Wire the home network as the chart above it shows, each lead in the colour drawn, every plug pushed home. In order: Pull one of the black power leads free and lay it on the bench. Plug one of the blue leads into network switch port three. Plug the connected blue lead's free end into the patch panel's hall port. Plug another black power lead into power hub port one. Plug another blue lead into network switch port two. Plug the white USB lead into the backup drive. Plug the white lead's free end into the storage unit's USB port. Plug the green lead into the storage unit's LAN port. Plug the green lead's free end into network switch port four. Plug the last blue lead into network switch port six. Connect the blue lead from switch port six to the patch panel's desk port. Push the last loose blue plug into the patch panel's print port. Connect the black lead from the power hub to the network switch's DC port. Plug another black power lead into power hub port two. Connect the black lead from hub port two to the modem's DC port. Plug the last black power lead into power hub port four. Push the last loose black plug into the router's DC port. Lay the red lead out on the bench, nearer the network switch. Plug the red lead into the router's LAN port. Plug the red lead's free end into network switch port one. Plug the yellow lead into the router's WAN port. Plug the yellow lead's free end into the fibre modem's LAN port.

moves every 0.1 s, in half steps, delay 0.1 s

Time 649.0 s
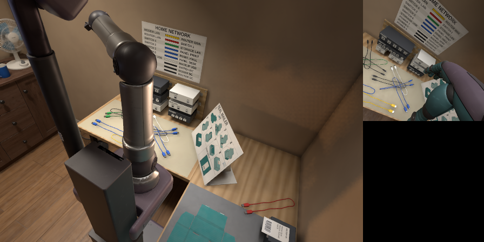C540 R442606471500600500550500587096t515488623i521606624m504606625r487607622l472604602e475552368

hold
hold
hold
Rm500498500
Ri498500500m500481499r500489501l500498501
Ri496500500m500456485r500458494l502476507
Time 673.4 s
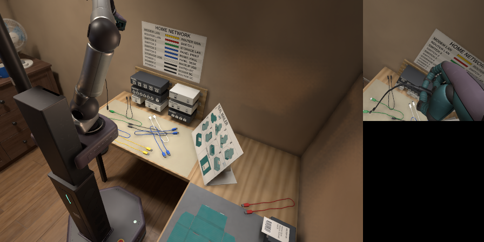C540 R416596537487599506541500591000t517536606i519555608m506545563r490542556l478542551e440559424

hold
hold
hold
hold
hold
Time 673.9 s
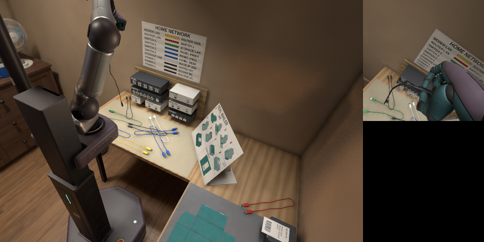C540 R416596537487599506541500591000t517536606i519555608m506545563r490542556l478542551e440559424

hold
hold
hold
hold
hold
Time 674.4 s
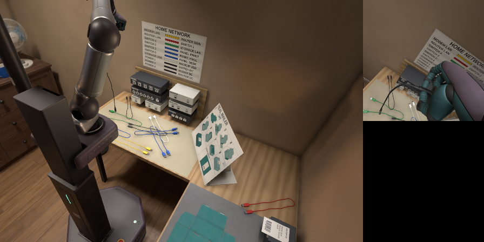C540 R416596537487599506541500591000t517536606i519555608m506545563r490542556l478542551e440559424

hold
hold
hold
hold
hold
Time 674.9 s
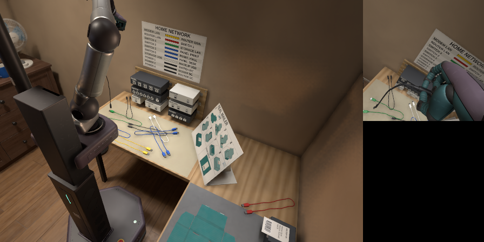C540 R416596537487599506541500591000t517536606i519555608m506545563r490542556l478542551e440559424

Rt504517490r500501499
hold
hold
hold
hold
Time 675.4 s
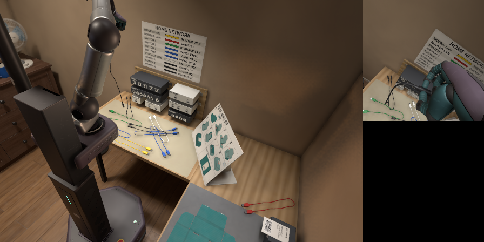C540 R416596537487599506541500591000t518536606i519556608m506545563r490543556l478542551e440559424

hold
hold
hold
hold
hold
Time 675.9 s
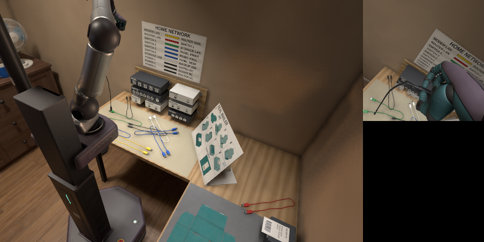C540 R416596537487599506541500591000t518536606i519556608m506545563r490543556l478542551e440559424

hold
hold
hold
hold
hold
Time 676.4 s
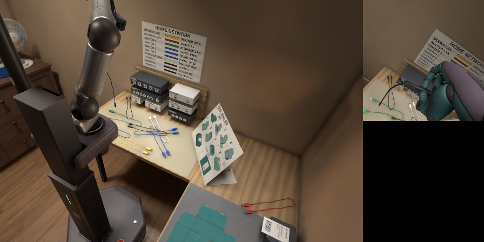C540 R416596537487599506541500591000t518536606i519556608m506545563r490543556l478542551e440559424

hold
hold
hold
hold
hold
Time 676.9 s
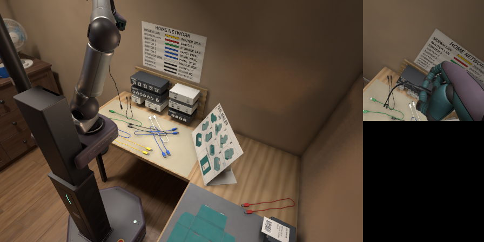C540 R416596537487599506541500591000t518536606i519556608m506545563r490543556l478542551e440559424

hold
hold
hold
hold
hold
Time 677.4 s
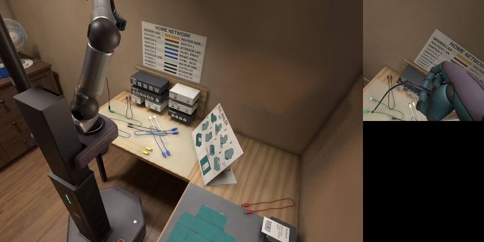C540 R416596537487599506541500591000t518536606i519556608m506545563r490543556l478542551e440559424

hold
hold
hold
Rt502516491
hold
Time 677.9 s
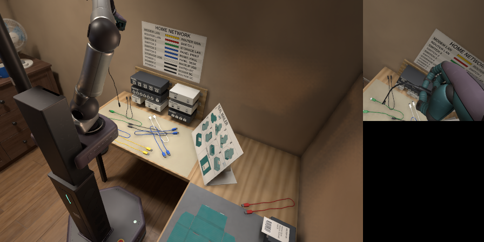C540 R416596537487599506541500591000t518536606i519556608m506545563r490543556l478542551e440559424

hold
hold
hold
R529500485
R561502472500504500500e536520470
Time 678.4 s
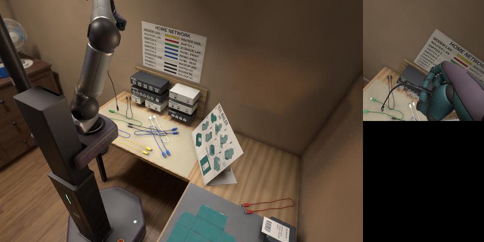C540 R417596537487599506540500591000t517536606i519556608m506545563r490543556l478542551e440559423

R597504454500510500500e545528452
R618504445500520500500e537528441
R628504438500530500500e523524435
R630506439500540500500e507518437
R632506438500546500500e493512441
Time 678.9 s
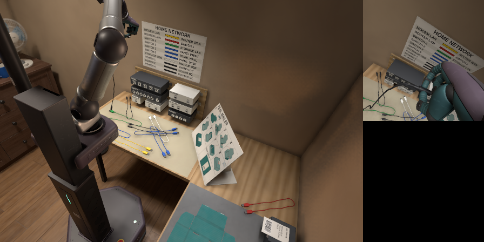C540 R439597527488599508553500585000t517536606i519556608m506545563r490543556l478542551e447565412

R630506439500550500500e485506450
R630508439500552500500e496510459
R631510443500552500500e506512469
R632514445500552500500
R636516450500552500500
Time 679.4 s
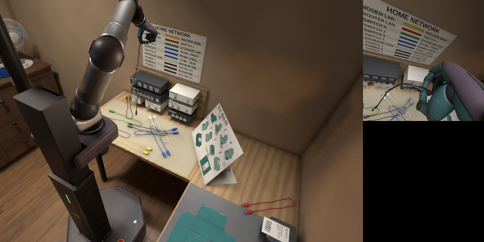C540 R466599515491599512580500561000t517536606i519556608m506545563r490543556l478542551e447567404

R635518453499552498500e483492497
R635518455499552498500e480486509
R633520456499552498500e481484518
R633520456499552498500e491486526
R634522458499552498500e503490532
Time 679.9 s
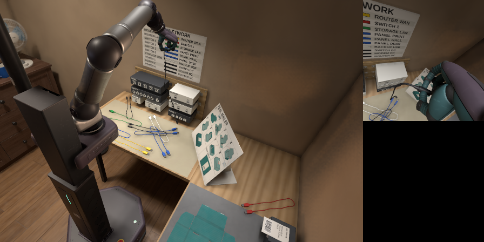C540 R494603506495599513596501528000t517536606i519556608m506545563r490543556l478542551e444565405

R634522458499552498500e505490543
R634522458502552499500e515496546
R631524458502552499500
R623536453501552497500
R612554447499552498500
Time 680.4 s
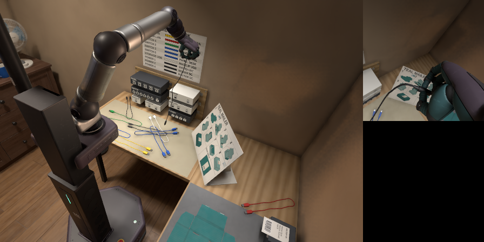C540 R521608498500599514600501492000t517536606i519556608m506545563r490543556l478542551e448565414

R589578438499552498500
R564596434499552498500
R537612431499552498500
R520620430499550498500
R510624430500550500500
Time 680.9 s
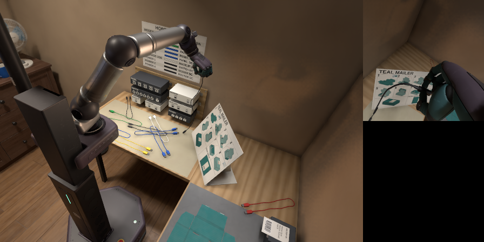C540 R535628485506599512590500457000t517536606i519556608m506545563r490543556l478542551e454568416

R507624429500552500500
R504624429500552500500
R503624427500552500500
R501622424499548498500
R499620421499544498500
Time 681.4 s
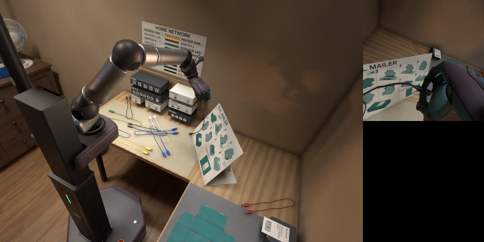C540 R537653471510599510569501428000t517536606i519556608m506545563r490543556l478542551e460573417

R496618417500536500500e536534485
R495616419500526500500e533536477
R495616416e530536469
R493616417e526534467
R487618419500502500500e526536467
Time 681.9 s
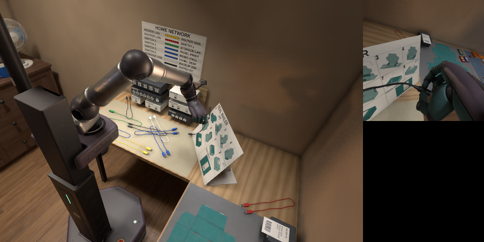C540 R537678454511599508556500417000t517536606i519556608m506545563r490543556l478542551e466579413

R479620427e528540471
R465622439e530544477
R451622454e533546484
R437622468e535550495
R425620484e541556503
